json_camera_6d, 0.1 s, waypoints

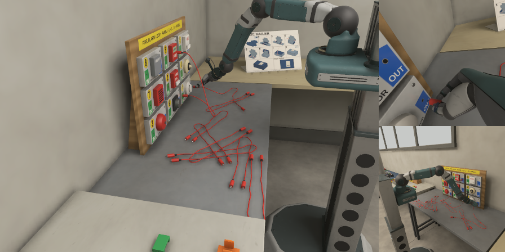R 48 -233 1704, -78 56 29, 22 -19 96, 2, tips 15 34 124, 16 58 126, 6 45 64. Base. Camera 1442, -4 -89 -45
{"arm": {"position": [0.048, -0.233, 1.704], "rotation": [-0.588, -0.809, -0.025, 0.217, -0.187, 0.958], "gripper": 0.002, "thumb": [0.015, 0.034, 0.124], "index": [0.016, 0.058, 0.126], "middle": [0.006, 0.045, 0.064]}, "base": [0.000, 0.000, 0.000]}

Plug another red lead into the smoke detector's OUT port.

{"arm": {"position": [0.038, -0.233, 1.705], "rotation": [-0.565, -0.825, 0.029, 0.245, -0.135, 0.960], "gripper": 0.000, "thumb": [0.016, 0.041, 0.122], "index": [0.016, 0.051, 0.124], "middle": [0.006, 0.044, 0.063]}, "base": [0.000, 0.000, 0.000]}
